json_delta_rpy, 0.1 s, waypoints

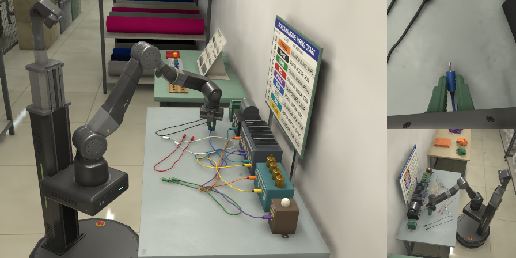R 378 538 33, -8 29 -95, 96 27 0, 12. Base. Camera 1137 -1179 921, -40 81 -43, 88 47 5

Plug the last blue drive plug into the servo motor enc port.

{"arm": {"position": {"x": 1.2, "y": 17.2, "z": 49.4}, "rotation": {"roll": -0.1, "pitch": 0.1, "yaw": -22.2}, "grip": 0.00}, "base": {"forward": 0.1, "left": 0.1, "turn_left": 0.0}}
